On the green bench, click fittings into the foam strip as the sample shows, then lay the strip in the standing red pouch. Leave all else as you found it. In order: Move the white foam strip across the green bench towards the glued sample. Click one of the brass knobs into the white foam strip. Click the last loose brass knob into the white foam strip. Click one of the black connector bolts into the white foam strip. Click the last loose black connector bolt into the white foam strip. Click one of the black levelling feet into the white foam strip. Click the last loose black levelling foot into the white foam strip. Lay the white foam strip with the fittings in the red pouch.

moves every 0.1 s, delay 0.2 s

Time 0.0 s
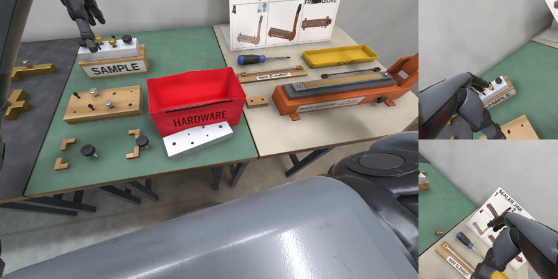C561 R549535365500600500471500596096t517487622i529606624m506607625r482607621e610544297 L435548346500600500528500404096t517513622i529394623m506393625r482393621e394563276

hold
R500499500 L500499500
R500496500e500496500 L500496500e500496500
R500492500e500492500 L500492500e500492500
R500489499e500489500 L500489499e500489500
R500486499e500486500 L500486499e500486500
R500482500e500482500 L500482500e500482500
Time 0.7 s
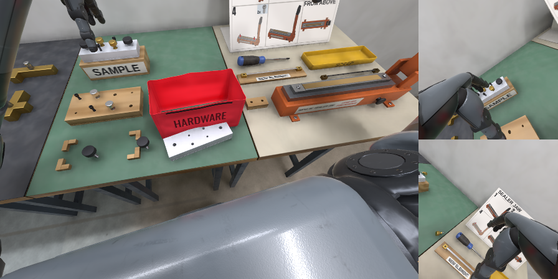C561 R549535365500600500471500596096t517487622i529606624m506607625r482607621e610544297 L435548346500600500528500404096t517513622i529394623m506393625r482393621e394562276

R500479500e500479500 L500479500e500479500
R500476500e499477501 L500476500e501478501
R500473500e499475502 L500473500e501476502
R500475500e499477501 L500475500e500476501
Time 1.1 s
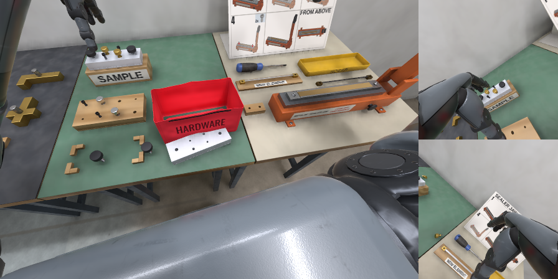C561 R549534365500600500471500596096t517487622i529606624m506607625r482607621e610544297 L435547346500600500528501404096t517513622i529394623m506393625r482393621e394562277

R500479500e500480500 L500479500e500479500
R500481500e500480499 L500481500e500480499
R500479500e500478500 L500479500e500479499
R500477499e500478500 L499478499e500478500
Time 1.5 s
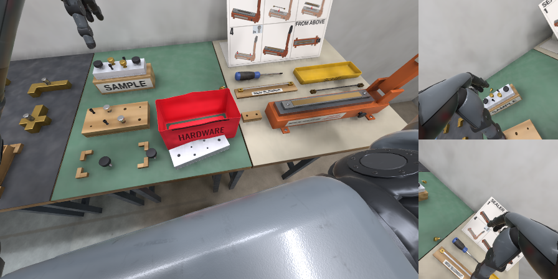C561 R549533365500600500471500596096t517487622i529606624m506607625r482607621e610542298 L435546346500600500528501404096t517513622i529394623m506393625r482393621e394560277

R500478499e500478500 L499478499e500479500
R500478500e500479500 L500479500e500479500
R500480500e500479500 L500480500e500479500
R500480500e500479500 L500479500e500479500
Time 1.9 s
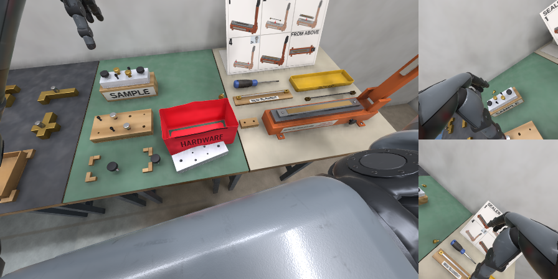C561 R549533365500600500471500596096t517487622i529606624m506607625r482607621e610542298 L435546346500600500528501404096t517513622i529394623m506393625r482393621e394560277

R500478500e500478500 L500478500e500478500
R500478500e500479500 L500479500e500479500
R500480500e500480500 L500480500e500480500
R500479500e500480500 L500479500e500480500
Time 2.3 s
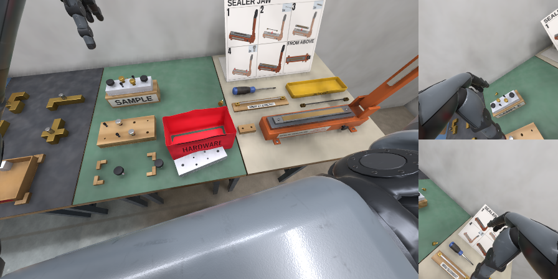C561 R549533365500600500471500596096t517487622i529606624m506607625r482607621e610542297 L435546346500600500528501404096t517513622i529394623m506393625r482393621e394560277

R500480500e500480500 L500480500e500480500
R500481499e500481500 L500481499e500481499
R500480499e500479500 L500480499e500479500
R500478500e500478500 L500478500e500478500
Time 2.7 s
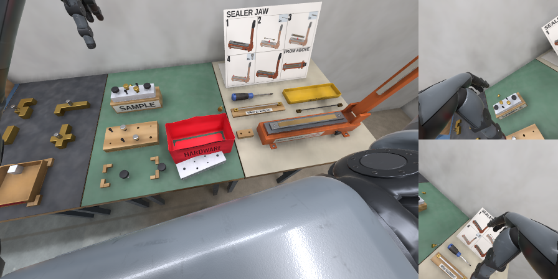C561 R549533365500600500471500596096t517487622i529606624m506607625r482607621e610542297 L435546346500600500528500404096t517513622i529394623m506393625r482393621e394561277

R500478500e500478500 L500478500e500478500
R500479500e500479500 L500479500e500479500
R500479500e500479500 L500479500e500479500
R500478500e500479500 L500478500e500479500
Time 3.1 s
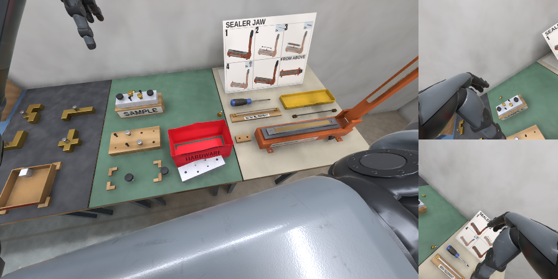C561 R549534365500600500471500596096t517487622i529606624m506607625r482607621e610542297 L435546346500600500528501404096t517513622i529394623m506393625r482393621e394560277

R500479500e500479500 L500479500e500479500
R499479500e500479500 L500480499e500480500
R499480499e500480500 L500480499e500481500
R500480499e500481500 L500480500e500480500
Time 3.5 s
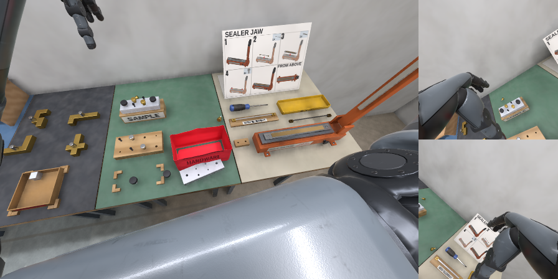C561 R549533365500600500471500596096t517487622i529606624m506607625r482607621e610542298 L435546346500600500528501404096t517513622i529394623m506393625r482393621e394561277

R500481500e500481500 L500481500e500480500
R500481500e500481500 L500481500e500481500
R500481500e500481500 L500480500e500481500
R500482500e501482499 L500482500e500482499
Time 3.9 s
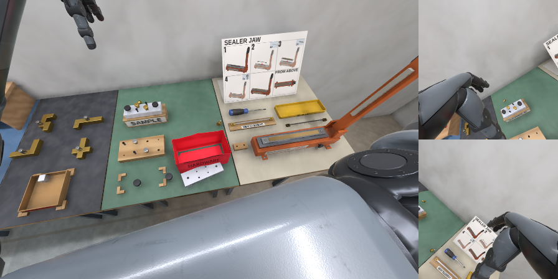C561 R548533365500600500471500596096t517487622i529606624m506607625r482607621e610542298 L435546346500600500528500404096t517513622i529394623m506393625r482393621e394560277

R500485500e502483498 L500486500e499483497
R500489500e501488498 L500490500e499488498
R500494500e500493500 L500493499e499493499
R500497500
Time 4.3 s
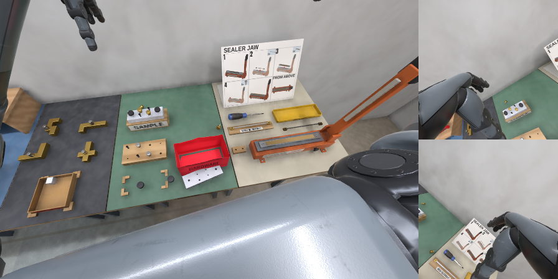C561 R549535365500600500471500596096t517487622i529606624m506607625r482607621e610544297 L435548346500600500528501404096t517513622i529394623m506393625r482393621e394562276

hold
hold
hold
hold
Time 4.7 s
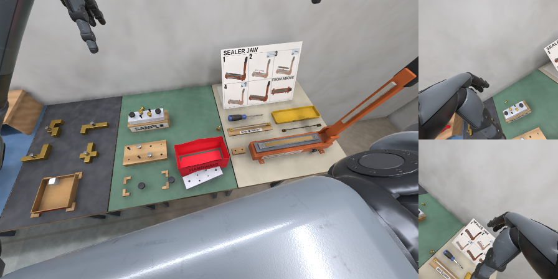C561 R549535365500600500471500596096t517487622i529606624m506607625r482607621e610544297 L435548346500600500528500404096t517513622i529394623m506393625r482393621e394563276

L500499500
Lr500505501
Lr502527499
Lr505559478
Lr504557453
Lr502532450
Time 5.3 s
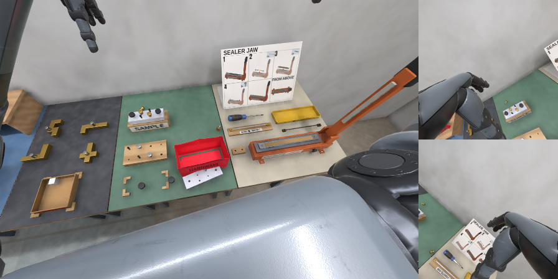C561 R549535365500600500471500596096t517487622i529606624m506607625r482607621e610544297 L435548346500600500528501404096t517513622i529394623m506393625r485428617e394563276

hold
hold
Lr500500497
hold
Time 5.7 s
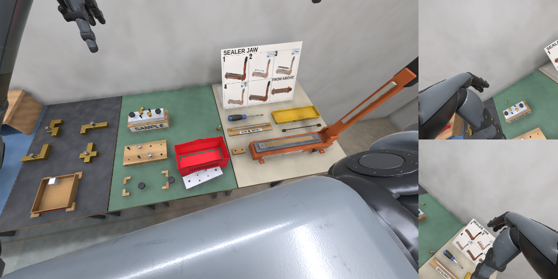C561 R549535365500600500471500596096t517487622i529606624m506607625r482607621e610544297 L435548346500600500528501404096t517513622i529394623m506393625r487460569e394563276

Rm500487500r500495501
Rm500461491r502473499
Ri500499500m500444469r505441478
Rm500455455r504443453
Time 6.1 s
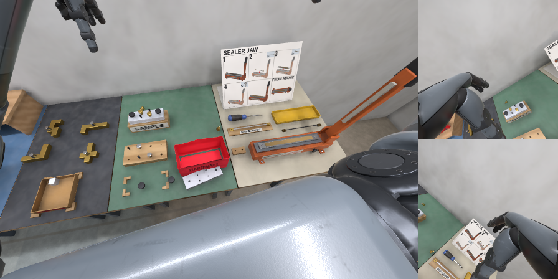C561 R549535365500600500471500596093t517487622i529606624m506588623r483596622e610544297 L435548346500600500528501404096t517513622i529394623m506393625r487460567e394563276

Rm500479463r502468450
Rm500495481
Rr500498492
Rr500500497
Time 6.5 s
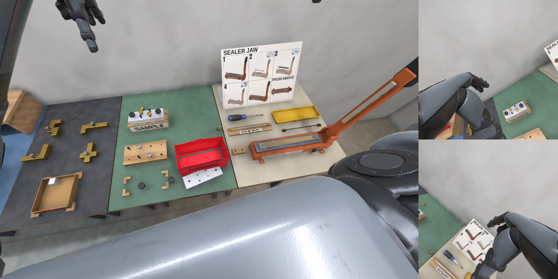C561 R549535365500600500471500596071t517487622i529605624m506544577r487540570e610544297 L435548346500600500528501404096t517513622i529394623m506393625r487460567e394563276

R499502499500499500500t500504501i499491501 L500502499t500496501i500504501m500504500
R498509498500497499500i499490501 L501508497t500495501m500505500e493498493
R496519496500495498500i499492501 L504517495i500505501m500505500e486497486
R493530494500492496500t500506501i499493501 L506527491501499500500t500494501i499506500m500505500e487506483
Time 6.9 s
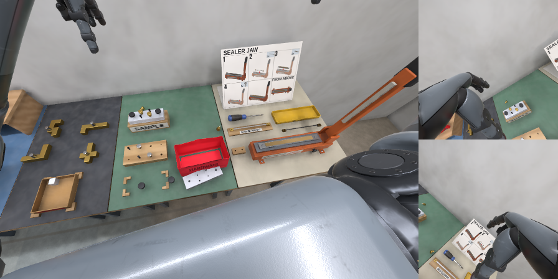C561 R548537365500600500469500595064t517490623i528597625m506544575r487540567e611546297 L436550345500600501528501404096t517509623i529398624m506396625r487460567e393562275

R491539493499490495500t500508501i500494501 L507536488501498500500m500505500e491516483
R489546492499488494500i500496500 L509543487t500491502i500502501r500500499
R488551491499486494500t500505500i500497500 L510547486500499500500t500499500i500499500m500501500r500500499
R489551491500486494500t500504500i500498500 L510548486501498500500m500501500r500500501
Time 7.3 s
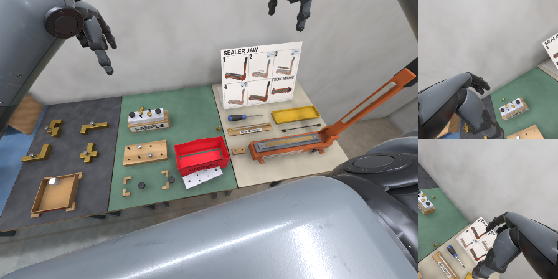C561 R545554362508600500455504589052t517498624i527590625m506544575r487540567e612554294 L439565341499600502529502404084t517503624i528403625m506402625r487460567e388568267

R489552491500486494500t500504500i500497500 L511549485i500500499r500500501
R488552491499486494500t500504500 L511549484501499500500
R487552490499486494500t500504500i500497500 L511548484501498501500
R487551489499487494500t500504500i500497500 L512547483
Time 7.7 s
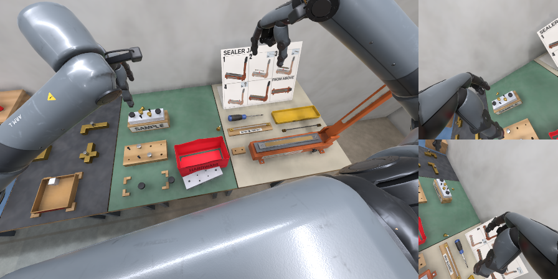C561 R540577357517599502437509577046t517503624i527586625m506544575r487540567e613564289 L444587334499600503532503405084t517504624i528403624m506403625r487460567e387579258

R486550487500487494500t500503500i500496500 L513547482500499500500e500515482
R483549485500487495500t500503500 L515545479500499500500e501515482
R480547483500488495500t500503500i500496500 L518543477501498500500e505517485
R478545481500488495500i500496500 L521540474e507517487
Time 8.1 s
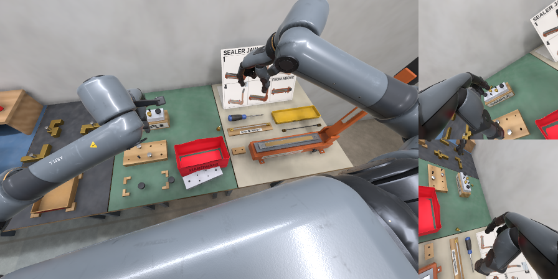C561 R532602351526596506423517561039t517507624i527582625m506544575r487540567e614569287 L450610325498600504534504406084t517504624i528403624m506403625r487460567e387587250

R476544478499489496500t500502500i500495500 L522538472500499500500
R475541476499490496500t499503500i499495500 L523536471500499500500
R472538474500491496500i499494500 L525533469501499500500
R470535472500492497500t500503500i500494500 L527529466501499500500
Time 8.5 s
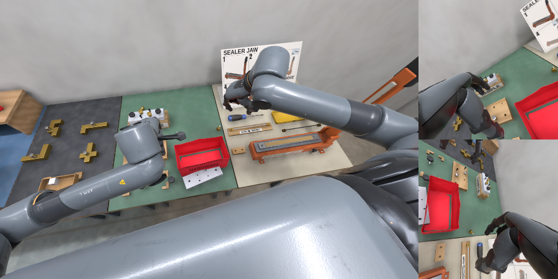C561 R523618342531595509416522549034t517510624i526577625m506544575r487540567e610576288 L459625314498600505536505407084t517504624i528403624m506403625r487460567e391595244

R469533470500492497500t500504500i499493500 L528527465500499500500e516518494
R468531469500493497500t500504500i499493500 L530525465500499501500e518518496
R469528472500495498500t500504500i499493500 L529523466e520518494
R475528477499496499500t500505500i499493500 L527524468500499500500e519517492
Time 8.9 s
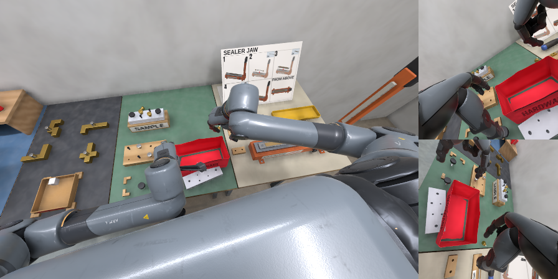C561 R507635328535593514412527538024t517515624i525567625m506544575r487540567e601588291 L473638297497600507538507408084t517504624i528403624m506403625r487460567e399604241

R483526483499497499500t500505500i499493500 L521528474e515513492
R492519492500498500500t500506500i499493500 L512530486e507507493
R498513498t500506500i499494500 L504532495e502503494
R500507500t500506500i500497499 L501532499e500502495
